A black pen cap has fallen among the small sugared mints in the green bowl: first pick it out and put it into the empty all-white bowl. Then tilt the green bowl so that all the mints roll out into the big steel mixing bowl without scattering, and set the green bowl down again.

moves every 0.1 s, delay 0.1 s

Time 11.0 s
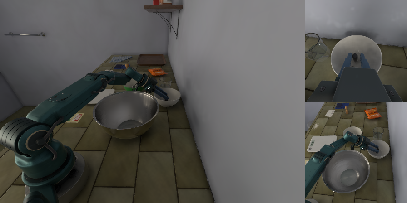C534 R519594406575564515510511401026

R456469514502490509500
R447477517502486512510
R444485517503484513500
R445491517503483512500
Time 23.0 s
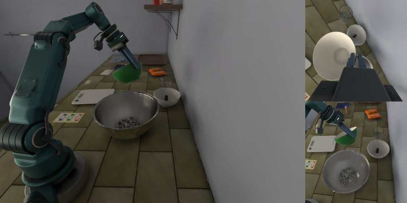C534 R482550392552585511570465438011

R495529524517511513500
R494531526517512512500
R493533527517512512500
R493535529517512511500
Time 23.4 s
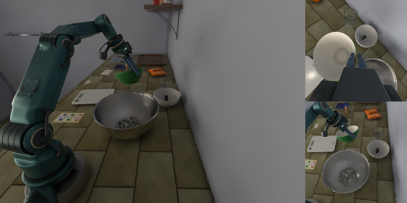C534 R480561400542588522564489424011

R492538531517513511500
R492543534517513511500
R492548536516512510500
R493551536513510507500
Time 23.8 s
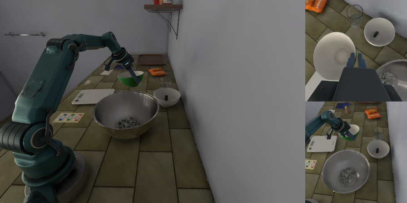C534 R478575411535587534551513415011

R495551533509507505500
R497543525
R499534516
R500522508
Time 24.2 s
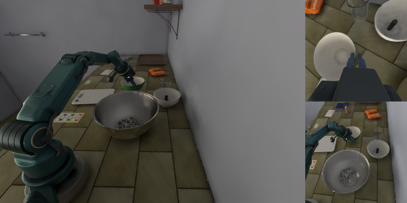C534 R476592422534586539542523412011

R500514504
R500507502
hold
hold
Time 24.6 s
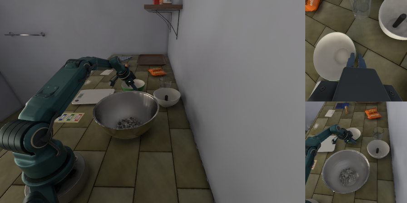C534 R476597423533585540543524413011

hold
R500501500501500500525
hold
hold
hold
